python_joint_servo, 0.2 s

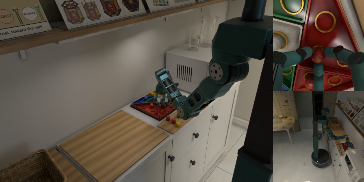R joints 12 29 88 -24 -85 -145, 559 -147 836, 0 0 -100, -62 79 0, 25, tips 0 -22 153, 18 10 153, -18 10 153. Torso joints 626. Base. Camera -306 685 1568, 71 -52 -47, -60 -80 -4
arm.servo_j([0.208, 0.506, 1.536, -0.425, -1.481, -2.531])
arm.gripper.move(0.025)
arm.move_thumb(0.000, -0.022, 0.153)
arm.move_index(0.018, 0.010, 0.153)
arm.move_middle(-0.018, 0.010, 0.153)
torso.move(0.626)
base.move(0.000, 0.000, 0.000)

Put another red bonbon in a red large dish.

arm.gripper.move(0.034)
arm.move_thumb(0.000, -0.026, 0.153)
arm.move_index(0.022, 0.012, 0.153)
arm.move_middle(-0.022, 0.013, 0.153)
